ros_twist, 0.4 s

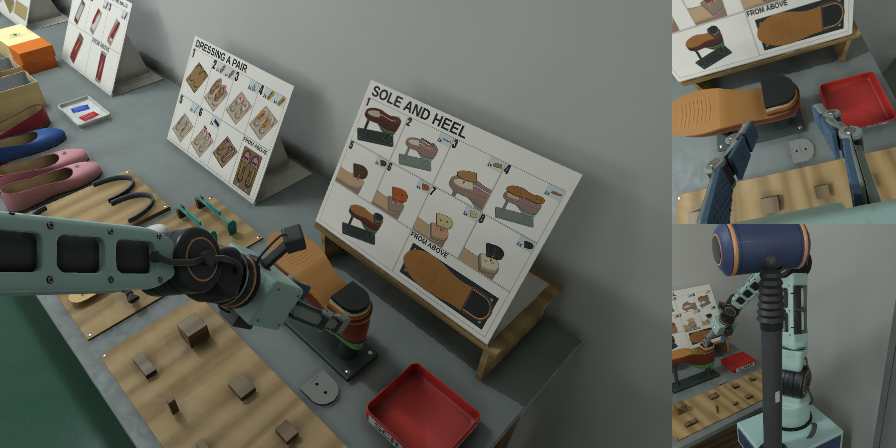R 563 42 212, 64 8 -77, 13 -99 1, 74. Base. Camera 301 -372 797, 44 61 -66, 81 -59 -1

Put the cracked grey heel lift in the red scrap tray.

twist: {linear: {x: -0.054, y: -0.012, z: -0.079}, angular: {x: 0.01, y: 0.02, z: -0.01}}
gripper: {position: 0.074}
cmd_vel: {linear: {x: 0.000, y: 0.000}, angular: {z: 0.000}}
